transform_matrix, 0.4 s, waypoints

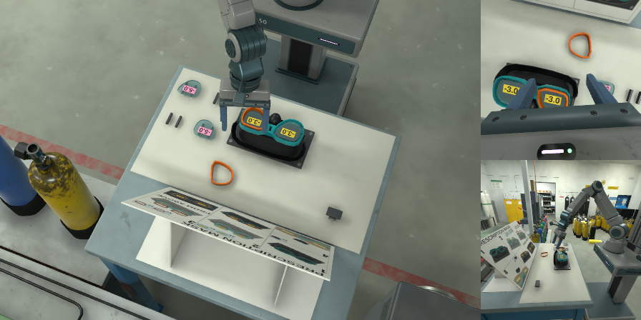R 554 33 111, 34 11 -93, 31 -95 -1, 83. Camera 1158 272 1288, -40 -16 -90, -37 93 -1
matrix: 0.891 0.305 0.337 0.554 0.283 -0.952 0.114 0.033 0.356 -0.006 -0.934 0.111; gripper: 0.083

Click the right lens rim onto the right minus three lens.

matrix: 0.930 -0.206 0.303 0.605 -0.197 -0.979 -0.060 0.020 0.309 -0.004 -0.951 0.095
